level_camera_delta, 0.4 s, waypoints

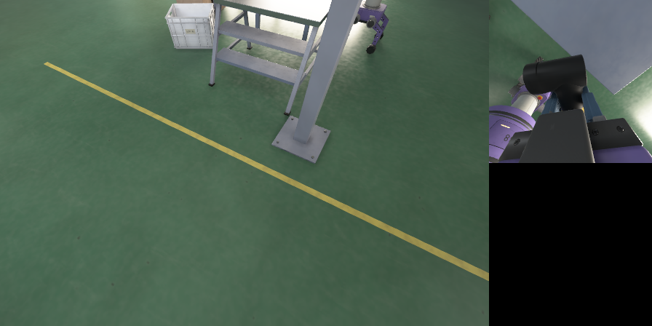R 982 574 3052, 0 100 0, -36 0 93, 41. Base. Camera 1442, -2 85 53, 100 3 0

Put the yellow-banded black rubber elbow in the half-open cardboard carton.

R499500500500500500490 B495386562
